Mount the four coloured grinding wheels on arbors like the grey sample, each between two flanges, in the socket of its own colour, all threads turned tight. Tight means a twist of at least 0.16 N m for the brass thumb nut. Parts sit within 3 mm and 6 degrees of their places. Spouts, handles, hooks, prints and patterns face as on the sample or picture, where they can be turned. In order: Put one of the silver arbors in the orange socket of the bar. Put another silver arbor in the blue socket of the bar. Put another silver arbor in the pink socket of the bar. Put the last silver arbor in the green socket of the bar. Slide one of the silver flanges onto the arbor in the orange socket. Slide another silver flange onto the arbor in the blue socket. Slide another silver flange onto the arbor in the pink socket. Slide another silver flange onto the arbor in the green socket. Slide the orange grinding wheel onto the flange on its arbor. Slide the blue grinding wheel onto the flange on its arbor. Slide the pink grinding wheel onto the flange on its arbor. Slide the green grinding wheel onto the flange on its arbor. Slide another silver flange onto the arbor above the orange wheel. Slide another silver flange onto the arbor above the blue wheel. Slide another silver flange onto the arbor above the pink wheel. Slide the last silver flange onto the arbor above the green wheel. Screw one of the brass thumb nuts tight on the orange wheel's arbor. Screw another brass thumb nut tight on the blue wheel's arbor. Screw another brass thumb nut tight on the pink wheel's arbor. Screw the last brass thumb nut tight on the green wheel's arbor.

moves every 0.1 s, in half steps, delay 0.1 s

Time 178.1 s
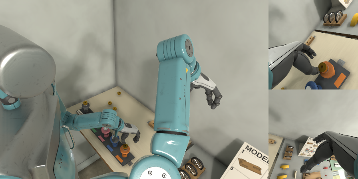C536 R550593364500600500598500521096t515488623i521606624m504606625e511586300 L503695409499600500410500457039t511480624i524425625m507426626e416673421

L511498470t507495500
L497500467t507499501
L485502472t506503501
L479502480t504507501
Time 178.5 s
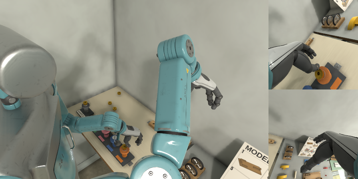C536 R550593364500600500598500521096t515488623i521606624m504606625e511585300 L503695404500600500409500458029t517470623i524425625m507426626e417673418

L475502487t502510501
L474504493t499512502
L473504504t497513502
L477502510t495512501
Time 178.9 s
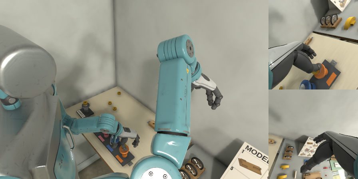C536 R550593364500600500598500521096t515488623i521606624m504606625e511586300 L499695403500600500410500457038t521479624i524425625m507426626e413674418

L486502511t493508500
Lt492504500
Lt497498500
Lt500496500
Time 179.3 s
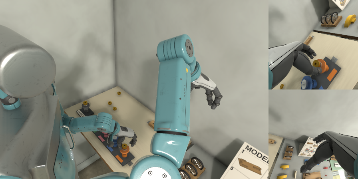C536 R550593364500600500598500521096t515488623i521606624m504606625e511586300 L497695404500600500410500457045t514486625i524425625m507426626e411673419

Lt501495500
hold
L502500501
L502500505
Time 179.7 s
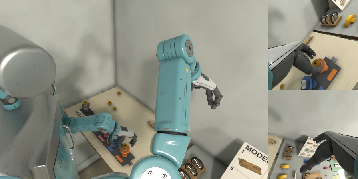C536 R550593364500600500598500521096t515488623i521606624m504606625e511586300 L497695404500600500410500457042t515482625i524425625m507426626e411673419

L501500512t500497500
L500498513t500497499
L502500514t499496499
L504500513t499495499
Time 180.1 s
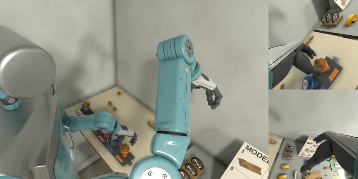C536 R550593364500600500598500521096t515488623i521606624m504606625e511586300 L497695406500600500410500457043t516484625i524425625m507426626e411673420

L507500513
L507500513t499493499
L510500512t499492499
L513498509
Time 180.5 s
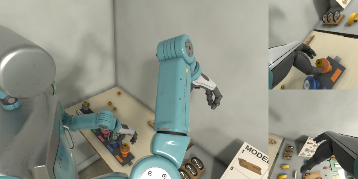C536 R550593364500600500598500521096t515488623i521606624m504606625e511586300 L498695408499600500410500457043t514484624i524425625m507426626e411673421

L515498506t501491499
L514500503
L515500501t504491499
L515500497
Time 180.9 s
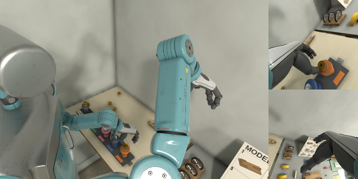C536 R550593364500600500598500521096t515488623i521606624m504606625e511586300 L500695410499600500410500457039t512479624i524425625m507426626e414673422

L516498495t505495500
L514498494t506497500
L511500492
L508500488t506501501
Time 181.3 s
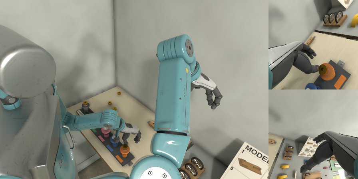C536 R550593364500600500598500521096t515488623i521606624m504606625e511585300 L503695409500600500410500457034t513474623i524425625m507426626e416673421

L507500486t506503501
L506502483t505505501
L504502484t505506501
L499502484t504508501
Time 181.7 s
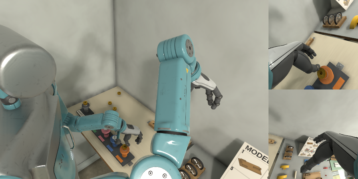C536 R550593364500600500598500521096t515488623i521606624m504606625e511586300 L504695407500600500410500457033t517474624i524425625m507426626e418673419

L494502486t503509501e501500498
L492502485t501510501
L491504486t500510501
L488504487t498511501
